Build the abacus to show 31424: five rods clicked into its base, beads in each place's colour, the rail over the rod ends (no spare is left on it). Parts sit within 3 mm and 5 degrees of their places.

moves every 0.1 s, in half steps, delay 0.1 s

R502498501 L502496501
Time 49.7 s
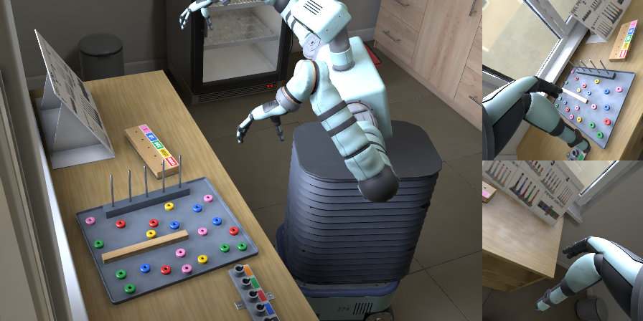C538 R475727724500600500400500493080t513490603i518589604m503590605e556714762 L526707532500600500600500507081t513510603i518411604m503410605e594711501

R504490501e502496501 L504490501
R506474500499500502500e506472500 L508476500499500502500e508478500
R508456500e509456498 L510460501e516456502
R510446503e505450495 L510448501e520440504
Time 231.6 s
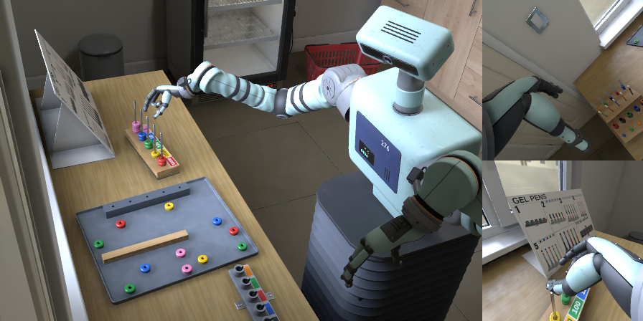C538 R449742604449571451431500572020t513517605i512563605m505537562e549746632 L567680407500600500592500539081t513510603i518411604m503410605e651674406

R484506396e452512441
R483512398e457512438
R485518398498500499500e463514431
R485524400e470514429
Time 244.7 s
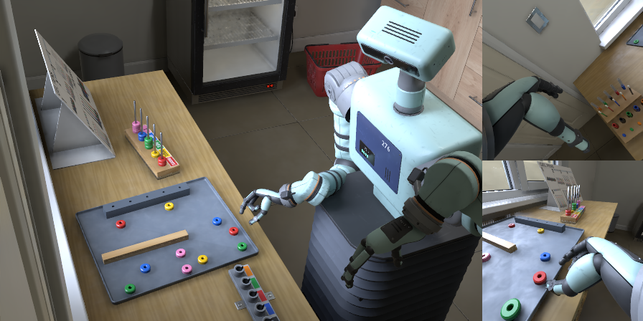C538 R522775535441571461445500583020t513517604i513562605m505536562e600771590 L567680407500600500592500539081t513510603i518411604m503410605e651674406

hold
R486506492
R469516483
R466522480
R469526483
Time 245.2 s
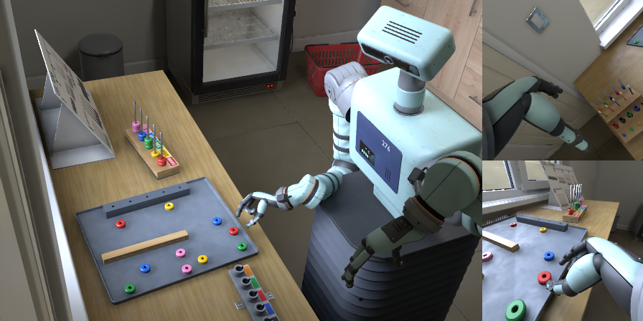C538 R520776533441571461445500583020t513517604i513562605m505536562e598771587 L567680407500600500592500539081t513510603i518411604m503410605e651674406

R480526490
R491520495e484502504
R498510501
R499502502
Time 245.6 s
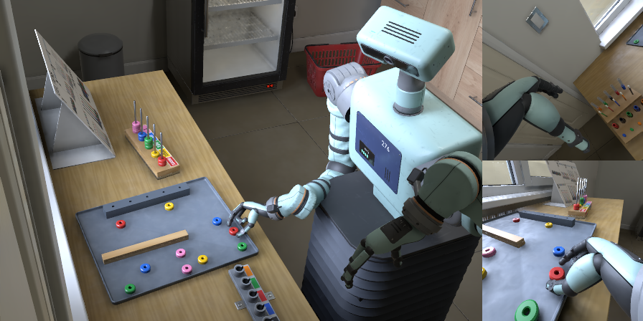C538 R514783529441571461445500583020t513517604i513562605m505536562e594772586 L567680407500600500592500539081t513510603i518411604m503410605e651674406

hold
hold
Rt499502500i500497500
Rt499508500i500492500
Rt500502500i500496500
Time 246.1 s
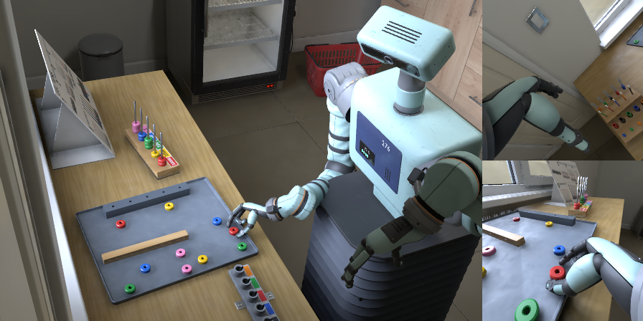C538 R514783529441571461445500583019t513517604i513562605m505536562e593772586 L567680407500600500592500539081t513510603i518411604m503410605e651674406

Rt500508499i501493499m500500499
Rt500513497i501488497m500500497
Rt500515496i501487496
R501494502t500511497i501491497m500500497
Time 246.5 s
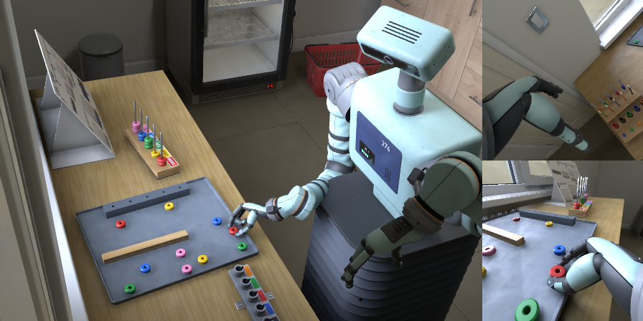C538 R514783529441571461445500583011t514522604i513556605m506536561e593772586 L567680407500600500592500539081t513510603i518411604m503410605e651674406

R499476504t500506499i501495499m500500497
R494456507t500504499i501496499
R473448523m500500497
R447446541e462504502
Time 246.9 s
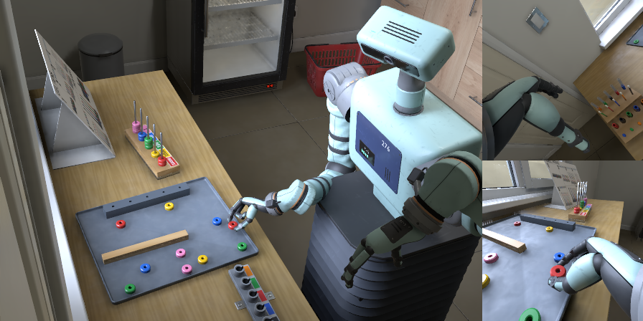C538 R513778530441571461445500583011t513523604i513556605m506536557e593772585 L567680407500600500592500539081t513510603i518411604m503410605e651674406

R433450552500498500500e449504510
R430452557499496502500e449502512
R431454561t500506499m500501499e439500524
R432454564500498500500t501507499i501493499e421492544
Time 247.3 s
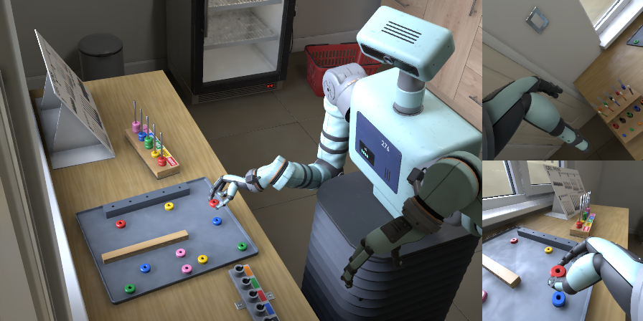C538 R498767542442571460443500582011t513522604i513556605m506537555e584773586 L567680407500600500592500539081t513510603i518411604m503410605e651674406

R434452564500498500500t500505499i500495499e419486550
R435452567499498502500e438486536
R439454570499498502500e453490520
R440454570500498500500t500506499e455486518
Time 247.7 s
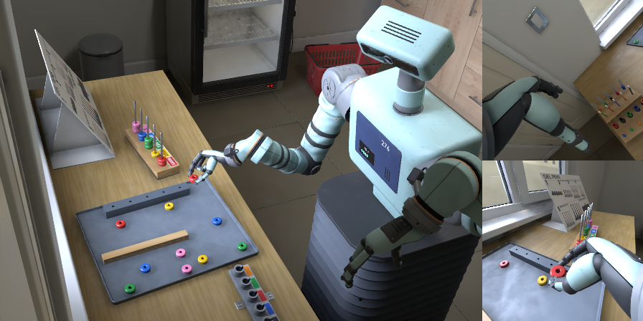C538 R483757556443571458441500581011t513522604i512556605m506537554e568770595 L567680407500600500592500539081t513510603i518411604m503410605e651674405

R442456571500498500500t500507498i501493498e451482526
R442456573t501509498i502492498m500500499e451478534
R445458578499498502500t501510498i502491498e456476539
R448462581t501508498i501492498e462472545
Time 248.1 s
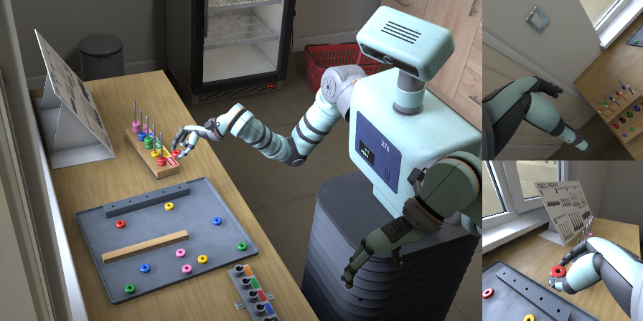C538 R471749569444571457440501580011t513523604i513556605m506537554e558767600 L567681407500600500592500539081t513510603i518411604m503410605e651675405

R453476584502498501500t501509498i501491498m500500499
R459486584502498501500t501510497i501489497
R473496567t501512497i502488497
R485500546
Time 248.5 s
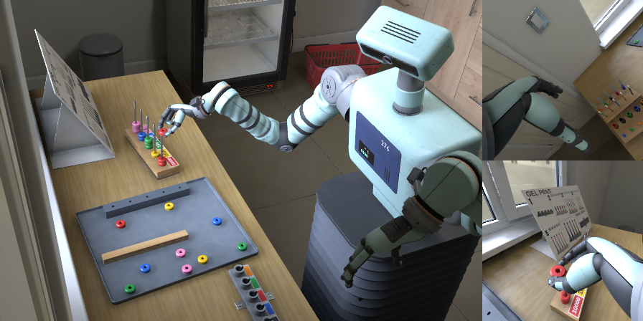C538 R460744589445571456438500579011t513523604i513556605m506537553e552761611 L567680407500600500592500539081t513510603i518411604m503410605e651675405

R493500523t501511497i502489497
Rt500506499i500493499
Rt500505499i500494499
Rm500500501
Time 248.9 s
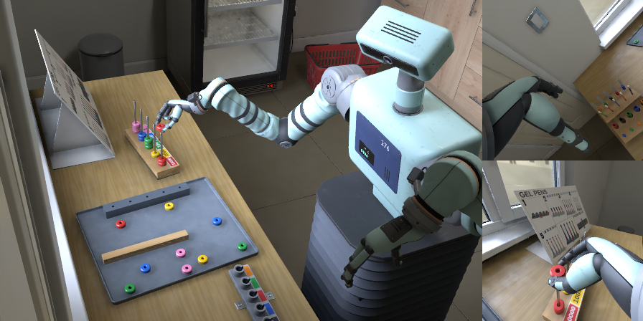C538 R458744593444571457439500579011t513523604i513556605m506537553e552759615 L567680407500600500592500539081t513510603i518411604m503410605e651674405

hold
hold
R504498501
hold
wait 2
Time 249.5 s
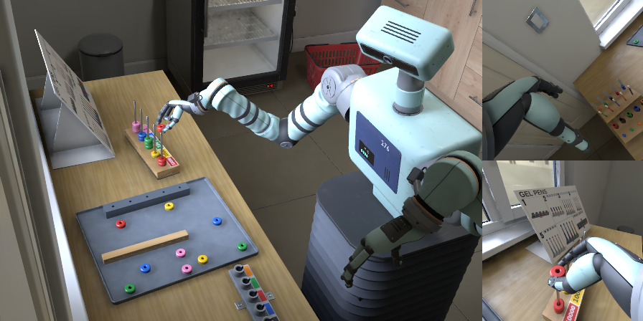C538 R459744593444571457439500579011t513523604i513556605m506537554e553760614 L567680407500600500592500539081t513510603i518411604m503410605e651674405

R501504498
R501514496e509500507
R502520499e512502510
R502526501e515506504
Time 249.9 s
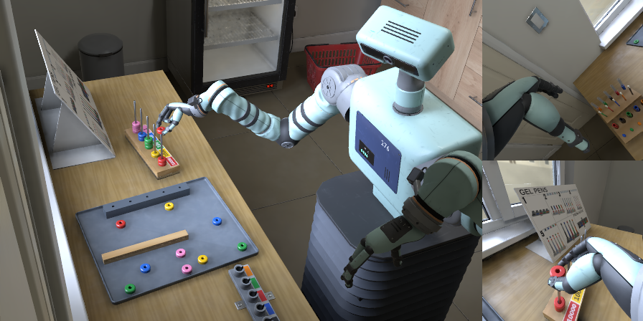C538 R458747592444571457439500579011t513523604i513556605m506537554e554760615 L567680407500600500592500539081t513510603i518411604m503410605e651674405

R501546502
R502564501
R502574501
R502574501
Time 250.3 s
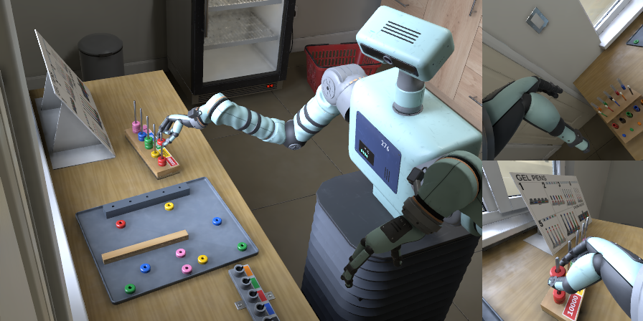C538 R458758592444571457439500579011t513523604i513556605m506537554e559762616 L567680407500600500592500539081t513510603i518411604m503410605e651674405

R502556501t501507499i501493498
R501532502t501509498i501491497
R502514501t501507498i501493498
Rt500506499i501495499
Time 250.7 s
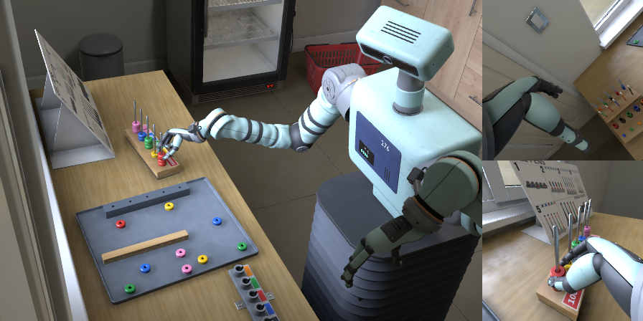C538 R458769592444571457439500579011t513523605i512555605m506537554e564764615 L567680407500600500592500539081t513510603i518411604m503410605e651674405

hold
Ri501494499
Rt500504499i500495499
R501498502t500501500i500498500
